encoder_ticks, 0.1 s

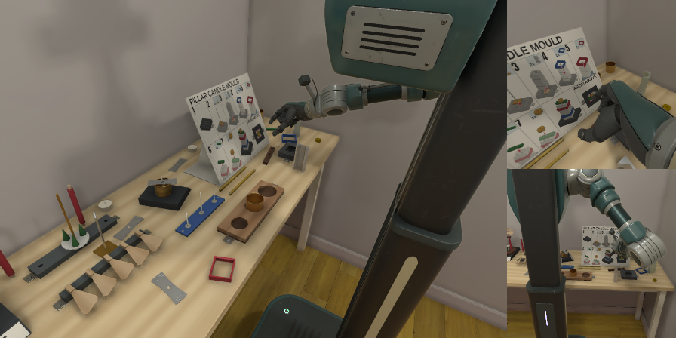R joints -48 36 9 119 -17 -26 116, 340 -327 133, 56 39 -73, 58 -81 2, 46, tips 15 5 125, 14 88 125, 6 44 74, -10 40 66, -22 39 60. Torso joints 785. Base. Camera 0 478 530, 38 -75 -55, -87 -48 5
1499,2455,2147,3404,1858,1750,3366,46,15,5,125,14,88,125,6,44,74,-10,40,66,-22,39,60,785,0,0,2048

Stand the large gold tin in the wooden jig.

1518,2475,2190,3363,1893,1734,3403,46,15,5,125,15,89,125,6,44,75,-10,40,65,-21,39,60,784,0,0,2048
